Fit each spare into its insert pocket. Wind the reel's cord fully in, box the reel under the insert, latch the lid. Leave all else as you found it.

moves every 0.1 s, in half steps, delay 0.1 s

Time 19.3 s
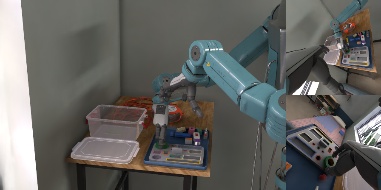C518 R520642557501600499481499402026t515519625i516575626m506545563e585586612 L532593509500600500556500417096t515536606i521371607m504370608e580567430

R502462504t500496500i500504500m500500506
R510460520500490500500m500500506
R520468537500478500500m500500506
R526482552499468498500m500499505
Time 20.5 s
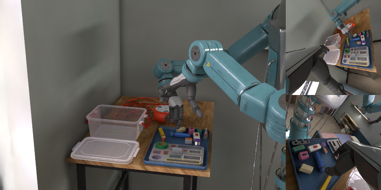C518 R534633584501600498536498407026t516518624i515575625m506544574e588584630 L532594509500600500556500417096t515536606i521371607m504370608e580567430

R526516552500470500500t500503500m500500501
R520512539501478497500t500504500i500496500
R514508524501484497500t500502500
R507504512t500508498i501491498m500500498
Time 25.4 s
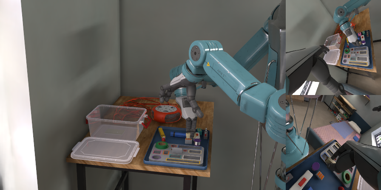C518 R547634558509599513501513401006t515532624i515562625m507545563e594592621 L532593509500600500556500417096t515536606i521371607m504370608e580567430

R510510440506528498500
R507520458504520498500
R504524479502510499500
R501524493
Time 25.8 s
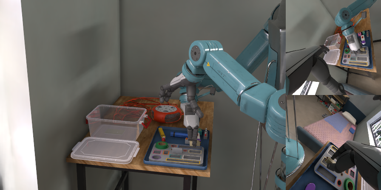C518 R548636547513598515483517403006t515532624i515562625m507545563e594594612 L532593509500600500556500417096t515536606i521371607m504370608e580567430

hold
hold
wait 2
R500502500
hold
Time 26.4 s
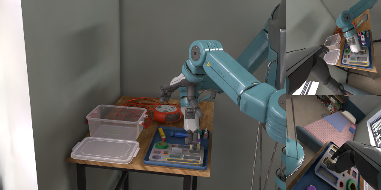C518 R548639547513598515483517403006t515532624i515562625m507545563e595595611 L532593509500600500556500417096t515536606i521371607m504370608e580567430

R500500500
hold
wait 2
R498502501499498498500
R498502501498496494500
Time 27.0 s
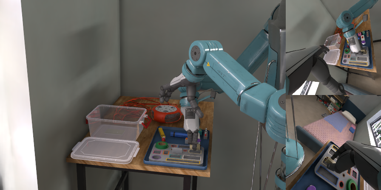C518 R548639547513598515483517403006t515532624i515562625m507545563e595595611 L532593509500600500556500417096t515536606i521371607m504370608e580567430

R497504499
R498506501
R500504500
R500504500
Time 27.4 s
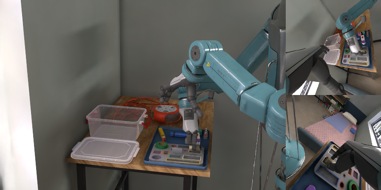C518 R548640547515598514485517403006t515532624i515562625m507545563e594594611 L532593509500600500556500417096t515536606i521371607m504370608e580567430

R497504499
R497502497
R494502496498500501500
R497502497495500504500
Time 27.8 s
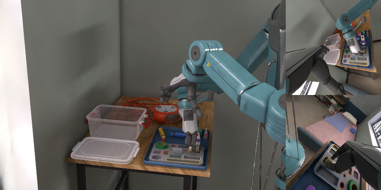C518 R548640546515598514485516403006t515532624i515562625m507545563e594594610 L532593509500600500556500417096t515536606i521371607m504370608e580567430

R501502502487500510500
R505504507478500515500
R506504508478500515500
R504502509482500514500
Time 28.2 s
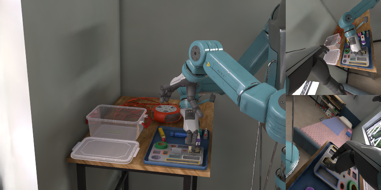C518 R548641546507600503484504401006t515532624i515562625m507545563e598596614 L532593509500600500556500417096t515536606i521371607m504370608e580567430

R502500506490500508500
R501500502
hold
hold
hold
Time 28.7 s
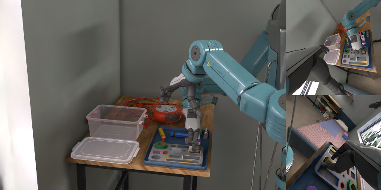C518 R548641547502600497484498401006t515532624i515562625m507545563e603598617 L532594509500600500556500417096t515536606i521371607m504370608e580567430

Rt501508498i501493498
Rt501500500i500499500
Rt500499500i500501500
Rt500498500i500501500
Rt500498500i500502500
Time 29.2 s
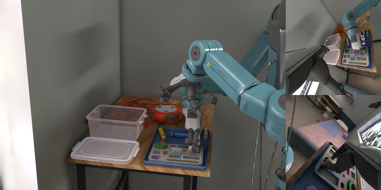C518 R548641547502600498484498401008t515531625i515563625m507545563e602598617 L532593509500600500556500417096t515536606i521371607m504370608e580567430

Rt500498500i500503500
Rt500497500i500503500
Rt500497500m500498503
Rm500498507
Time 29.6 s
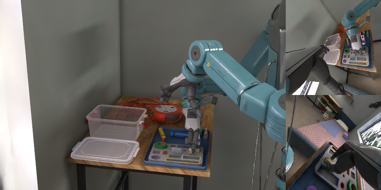C518 R548641547502600498484498401012t515528625i515566625m507545563e602598617 L532593509500600500556500417096t515536606i521371607m504370608e580567430

Rm500499509
Rt500499500m500500503
Rm500501504
Rm500500502
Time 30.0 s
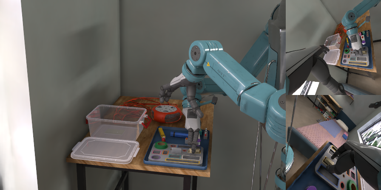C518 R548641547502600498484498401014t515526625i515568625m507543570e602598617 L532593509500600500556500417096t515536606i521371607m504370608e580567430

hold
R500490500m500500502
R500468500
R496458517
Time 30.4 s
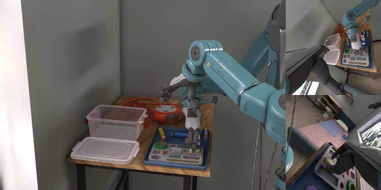C518 R548640547502600498484498401014t515526625i515568625m507543573e602598617 L532594509500600500556500417096t515536606i521371607m504370608e580567430

R489464546498502501500
R479478576498506501500
R472488596501508502500
R470496601501508502500
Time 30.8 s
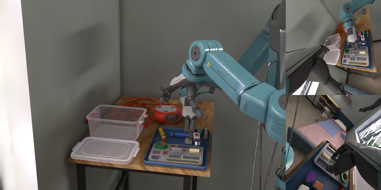C518 R545633558501600497481497402014t515526625i515568625m507543574e602597624 L532593509500600500556500417096t515536606i521371607m504370608e580567430

R471500598501508502500
R474506589501506502500
R478514574501504502500
R485516554500504500500
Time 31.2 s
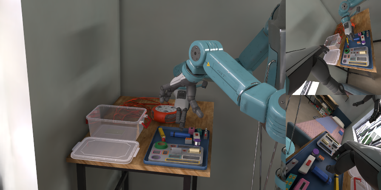C518 R539634578499600497476497403014t515526625i515568625m507543574e605594635 L532593509500600500556500417096t515536606i521371607m504370608e580567430

R490512534
R495508519
hold
hold
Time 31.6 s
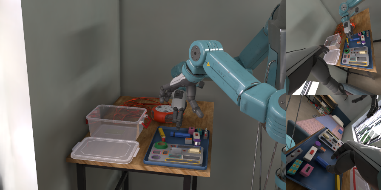C518 R538636585499600497475497403014t515526625i515568625m507543574e606592638 L532594509500600500556500417096t515536606i521371607m504370608e580567430

R500500500
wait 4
R500512500502502499500
R499524498
R501528497
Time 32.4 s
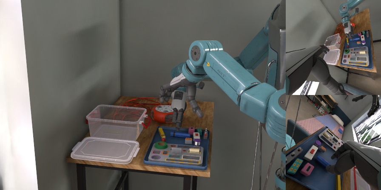C518 R538638585500600498474498403014t515526625i515568625m507543574e606593638 L532593509500600500556500417096t515536606i521371607m504370608e580567430

R500526500501500502500
R500524500
R500520500
R500512500
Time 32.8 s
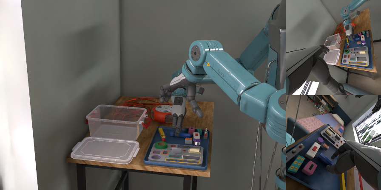C518 R538643585499600498474498403014t515526625i515568625m507543574e606594637 L532593509500600500556500417096t515536606i521371607m504370608e580567430

hold
hold
Rt500504500i500498500
Rt500506500i500495500
hold
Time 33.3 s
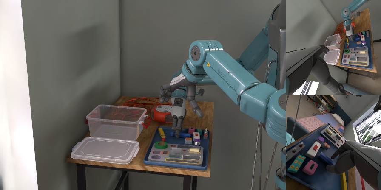C518 R537644585499600498474498403012t515527625i515567625m507543574e606594636 L532593509500600500556500417096t515536606i521371607m504370608e580567430

Rt500505500i500495500
Rt500505500i500495500
Rt500503499i500497499
Rt501509497i502491497m500500498
Rt501514495i502486495m500500497
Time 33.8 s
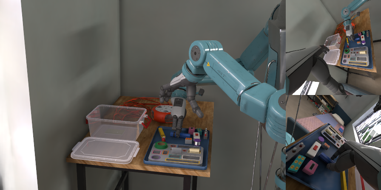C518 R538644585499600498474498403006t515532625i515563626m507543574e607594636 L532593509500600500556500417096t515536606i521371607m504370608e580567430

Rt501516495i502485495
Ri502485495m500500497
Rm500500497
Rt502515495m500500497
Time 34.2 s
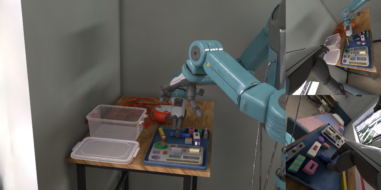C518 R538644585499600498474498403005t515533624i515562625m507543571e607594636 L532593509500600500556500417096t515536606i521371607m504370608e580567430

Rm500500497
hold
R500488500m500500497
R500468500
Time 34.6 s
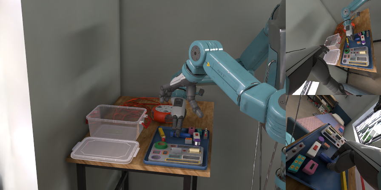C518 R538644585499600498474498403005t515533624i515562625m507543567e607594636 L532593509500600500556500417096t515536606i521371607m504370608e580567430

R503454490502500499500m500500497
R506452472506498500500
R511464442512496502500
R516484413518494501500m500501499
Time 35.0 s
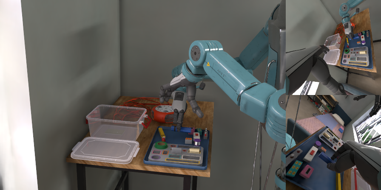C518 R538636582499600500475500403005t515533624i515562625m507543564e605593637 L532593509500600500556500417096t515536606i521371607m504370608e580567430

R519496399520494501500
R518498402520494502500
R515504420516494502500
R511514443512496502500
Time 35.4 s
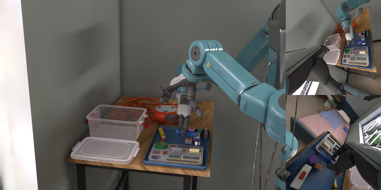C518 R541634564498599514479513403005t515533624i515562625m507544563e598594626 L532594509500600500556500417096t515536606i521371607m504370608e580567430

R508522466507498501500
R505524485
R501518497
R500510500
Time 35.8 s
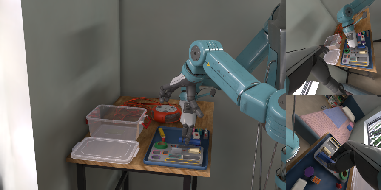C518 R543638556497598520480519404005t515533624i515562625m507544563e596594619 L532593509500600500556500417096t515536606i521371607m504370608e580567430

R500502500
hold
hold
hold
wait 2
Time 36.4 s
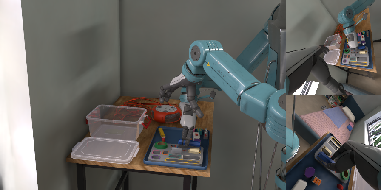C518 R543639556497598520481519404005t515533624i515562625m507544563e597595619 L532593509500600500556500417096t515536606i521371607m504370608e580567430

R498502501
R498504501499498498500
R498504501
R498506501
R499506498
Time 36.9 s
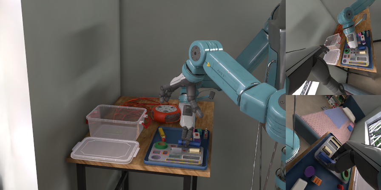C518 R543639556497598520481519404005t515533624i515562625m507544563e596594619 L532594509500600500556500417096t515536606i521371607m504370608e580567430

R501504497
R503502497
R503502497
R503502497498500501500
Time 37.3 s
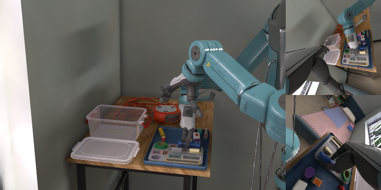C518 R543640555497598519482519404005t515533624i515562625m507544563e597595619 L532593509500600500556500417096t515536606i521371607m504370608e580567430

R503502497494500500500
R503504503484500498500
R501504508475500497500
R500504511473500498500
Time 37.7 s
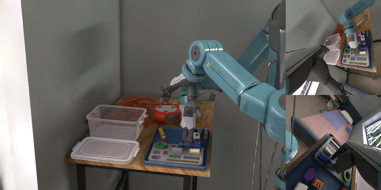C518 R543641555498599512482511402005t515533624i515562625m507544563e598595620 L532593509500600500556500417096t515536606i521371607m504370608e580567430

R499502509478500498500
R498500505487500499500
R499500503
hold
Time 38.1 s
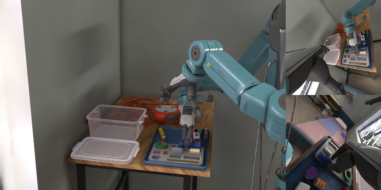C518 R543641556498600498482498402005t515533624i515562625m507544563e602597623 L532593509500600500556500417096t515536606i521371607m504370608e580567430

hold
Rt501511497i502488497
Rt500504499i500496499
Rt500499500i500501500
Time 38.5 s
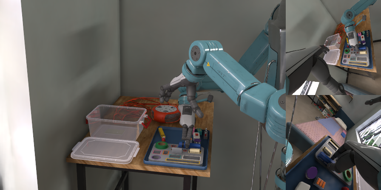C518 R543641556498600498482498402005t515533624i515562625m507544563e602597623 L532593509500600500556500417096t515536606i521371607m504370608e580567430

Rt500499500
Rt500498500i500502500
Rt500498500i500502500
Rt500496500i500504500
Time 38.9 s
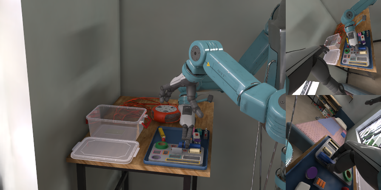C518 R543641556498600498482498402009t515530624i515564626m507544563e602597623 L532593509500600500556500417096t515536606i521371607m504370608e580567430

Rt500496500i500502500m500499503
Ri500502500m500499507
Rm499498507
Rm499500503
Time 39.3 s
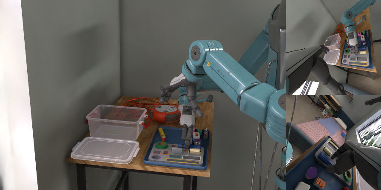C518 R543641556498600498482498402014t515527624i515567626m507543568e602597623 L532593509500600500556500417096t515536606i521371607m504370608e580567430

Rm499500502
Rm500500502
Rm500499503
R500498500m500500502
R500482500m500500502
R502464504t500497500i500502500m500501502
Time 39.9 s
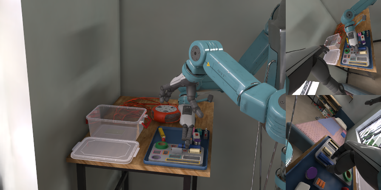C518 R543641556499600498482498402014t515526624i515568626m506542572e602597623 L532593509500600500556500417096t515536606i521371607m504370608e580567430

R508460518500496500500t500492500i500507500
R516468539500492500500m500501501
R525480565499486498500m500501501
R534492583501482497500
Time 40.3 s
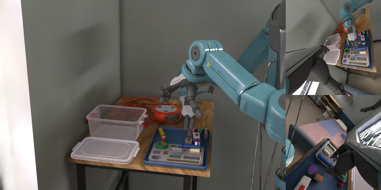C518 R546633561498600498486498401024t515520624i515574626m506543574e602595628 L532593509500600500556500417096t515536606i521371607m504370608e580567430

R538496592501480497500
R537498591499480498500
R532502584500482500500
R529510575500484500500
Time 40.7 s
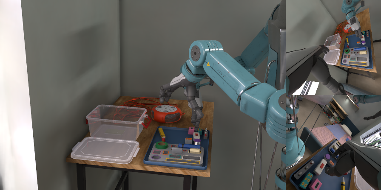C518 R554633580499600498500498400026t515519624i515575626m506544574e609592642 L532593509500600500556500417096t515536606i521371607m504370608e580567430

R523514562501488497500
R520516548501490497500
R514512533
R509508522500496500500
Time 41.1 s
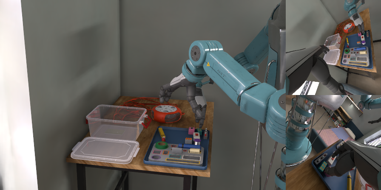C518 R559635592500600498508498400026t515519624i515575626m506544574e615589650 L532594509500600500556500417096t515536606i521371607m504370608e580567430

R505504511
hold
hold
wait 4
R500512500
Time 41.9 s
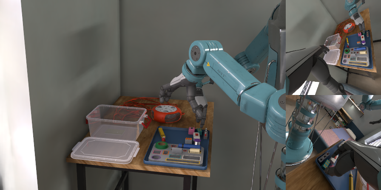C518 R559636594500600498509498400026t515519624i515575626m506544574e616588652 L532593509500600500556500417096t515536606i521371607m504370608e580567430

R499524498501500497500
R500530500
R499526498
R501518493
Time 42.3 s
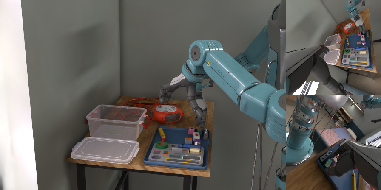C518 R559640594501600498509498400026t515519624i515575626m506544574e616589650 L532593509500600500556500417096t515536606i521371607m504370608e580567430

R501506487
R500502485
R501502487
R502504488
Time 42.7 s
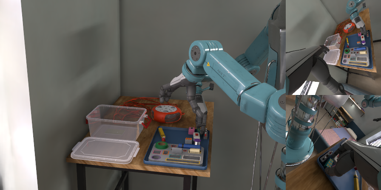C518 R559642592501600498509498400026t515519624i515575626m506544574e616590649 L532593509500600500556500417096t515536606i521371607m504370608e580567430

R503504490
R501504493
hold
hold
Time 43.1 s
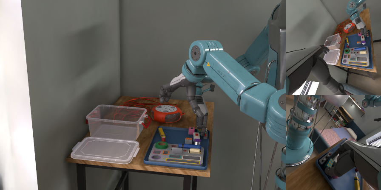C518 R560643590501600499509499400026t515518624i515575626m506544574e616591648 L532594509500600500556500417096t515536606i521371607m504370608e580567430

Rt501504500i500496500
Rt501506500i500494500
Ri500494500
Rt500505500i500494500
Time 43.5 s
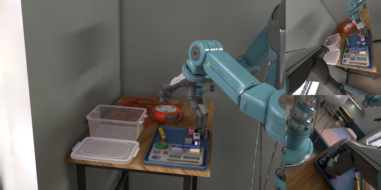C518 R560643590501600499509498400020t515522624i515571626m506544574e616591648 L532593509500600500556500417096t515536606i521371607m504370608e580567430

Rt500499500i500498500
Rt500505499i501493498m500500499
Rt500512497i501488496m500500497
Rt501517496i502485496
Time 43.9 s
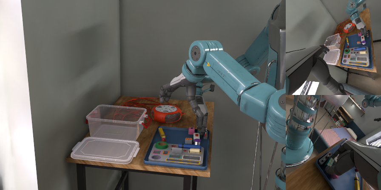C518 R560643590501600499509498400018t515523624i516568625m506544574e616591648 L532593509500600500556500417096t515536606i521371607m504370608e580567430

Rm500500497
Rm500500497
Rm500500497
Rm500500497
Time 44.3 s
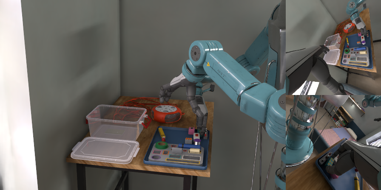C518 R560643590501600499509498400017t515524624i516568625m506544570e616591648 L532593509500600500556500417096t515536606i521371607m504370608e580567430

hold
Ri501485496m500500497
hold
Rt502515496m500500497e487478521
Re476460536
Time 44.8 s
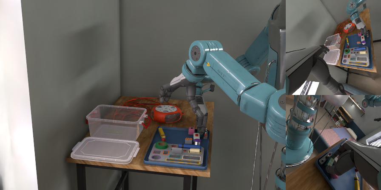C518 R560643590501600498509498400017t515524624i515568625m506544566e616591648 L532593509500600500556500417096t515536606i521371607m504370608e580567430

Rm500501498e470454538
Re471456534
Re471456529
Re471456525
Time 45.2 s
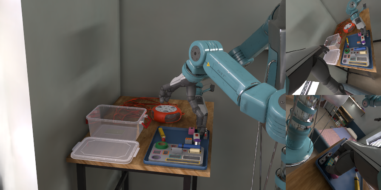C518 R560643590501600499509499400017t515524624i515568625m506545564e610582655 L532594509500600500556500417096t515536606i521371607m504370608e580567430

Re470454521
Re470454517
R500500500e470456512
Re470458510
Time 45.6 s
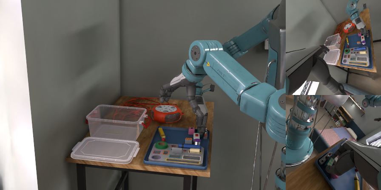C518 R560643590501600499509499400017t516524624i515568625m506545564e604573660 L532593509500600500556500417096t515536606i521371607m504370608e580567430

R501488502e476460510
R501468502e488468513
R498454494500504500500
R493454483503512501500
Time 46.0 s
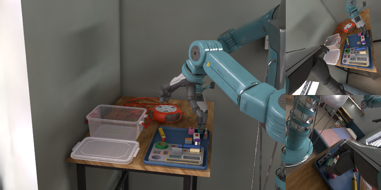C518 R560639590501600499509499400017t516524624i515568625m506545564e599565662 L532594509500600500556500417096t515536606i521371607m504370608e580567430

R486466476504522500500
R482486466504532500500
R480498461505536502500
R481500460505536502500
